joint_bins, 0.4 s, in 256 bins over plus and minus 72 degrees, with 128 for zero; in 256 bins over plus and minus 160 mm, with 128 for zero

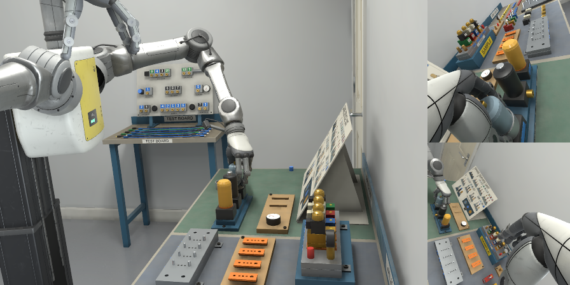R joints 156 134 -97 120 -65 107 -172, 264 -422 522, 0 0 -100, 94 34 0, 104, tips 9 -10 133, 25 112 135, 7 113 135, -11 113 131. L joints 90 50 -124 104 -28 7 119, 525 59 81, -11 -5 -99, -34 94 -1, 41, tips 14 -21 134, 26 -78 135, 7 -78 135, -12 -47 60. Torso joints 809. Base. Camera 464 -1282 535, 0 97 -24, 100 -2 -8

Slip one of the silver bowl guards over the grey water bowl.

128 128 128 128 128 128 128 255 128 128 128 128 128 128 128 128 128 128 128 128 128 128 127 129 129 126 129 104 127 138 129 129 122 129 128 123 129 128 128 128 128 128 128 128
